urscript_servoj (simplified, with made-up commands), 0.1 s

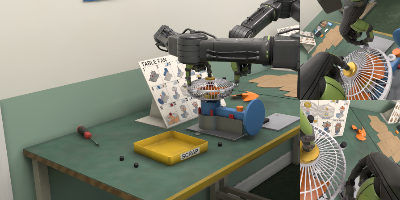R joints 110 9 -109 105 87 -103 149, 426 -53 185, 0 0 -100, 53 -85 0, 1, tips 17 35 105, 18 57 108, 6 45 63, -10 41 57, -21 41 51. L joints 91 24 -89 60 136 -78 -77, 530 47 215, -5 -18 -98, 32 93 -19, 55, tips 15 1 125, 15 -94 125, 7 -44 74, -10 -40 66, -22 -39 59. Torso joints 413. Base. Camera -455 1348 557, 67 -70 -25, -73 -68 -5
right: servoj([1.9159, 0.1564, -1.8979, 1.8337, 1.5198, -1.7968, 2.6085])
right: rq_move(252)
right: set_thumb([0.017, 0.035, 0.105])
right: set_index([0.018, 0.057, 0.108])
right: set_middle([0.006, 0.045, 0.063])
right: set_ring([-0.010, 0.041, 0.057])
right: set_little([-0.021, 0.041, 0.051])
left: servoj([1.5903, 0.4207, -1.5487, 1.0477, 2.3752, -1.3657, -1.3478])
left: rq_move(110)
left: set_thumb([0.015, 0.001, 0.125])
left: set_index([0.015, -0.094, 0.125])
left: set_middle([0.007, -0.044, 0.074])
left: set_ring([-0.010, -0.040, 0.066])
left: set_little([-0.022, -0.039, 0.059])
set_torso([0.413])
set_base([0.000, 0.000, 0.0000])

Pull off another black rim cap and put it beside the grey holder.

right: servoj([1.9338, 0.1710, -1.8840, 1.8437, 1.5297, -1.8066, 2.5898])
right: rq_move(255)
right: set_thumb([0.019, 0.046, 0.100])
right: set_index([0.021, 0.044, 0.100])
right: set_ring([-0.010, 0.042, 0.056])
left: servoj([1.5899, 0.4150, -1.5720, 1.0523, 2.3439, -1.3593, -1.3423])
left: rq_move(149)
left: set_thumb([0.015, 0.001, 0.124])
left: set_index([0.016, -0.076, 0.126])
left: set_ring([-0.010, -0.040, 0.065])
left: set_little([-0.021, -0.039, 0.059])
